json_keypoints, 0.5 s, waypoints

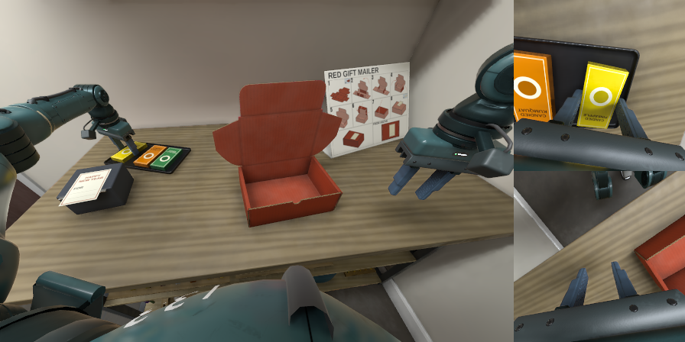R 396 -230 146, 1 1 -100, 1 100 1, 40. L 538 613 23, 11 8 -99, 10 99 9, 56. Base. Head 12 42. Camera 111 17 401, 73 16 -67, 21 -98 0
{"right": {"points": [394.3, -231.0, 265.6, 395.3, -259.6, 145.3, 395.8, -199.7, 146.0]}, "left": {"points": [524.8, 602.8, 141.8, 542.1, 650.4, 26.6, 534.2, 575.1, 19.4]}, "base": [0.0, 0.0, 0.000], "head": [0.211, 0.734]}

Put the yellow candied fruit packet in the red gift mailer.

{"left": {"points": [510.3, 571.9, 216.5, 527.2, 618.9, 101.3, 520.7, 545.4, 94.2]}, "head": [0.210, 0.732]}
